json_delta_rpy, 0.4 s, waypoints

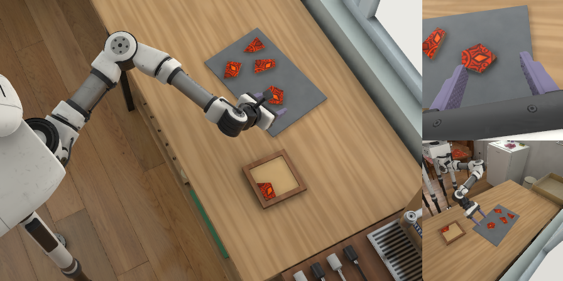R 850 -259 77, 80 7 -60, 8 -100 0, 70. Camera 110 -835 1716, 29 33 -90, 74 -67 -1

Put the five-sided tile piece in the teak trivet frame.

{"arm": {"position": {"x": 46.7, "y": 36.4, "z": -18.4}, "rotation": {"roll": -0.1, "pitch": 0.2, "yaw": 28.6}}}
